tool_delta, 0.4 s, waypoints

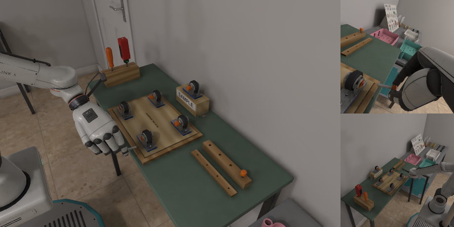R -181 591 553, 32 95 0, 54 -18 -82, 2, tips 22 50 176, 22 82 178, 9 64 89, -14 60 79, -31 60 72. Base. Camera 665, -2 62 78, 100 3 0

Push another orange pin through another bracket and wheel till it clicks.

R513475503487521511498t503528489i505473488m500499500r500500500l501499501 B500500500
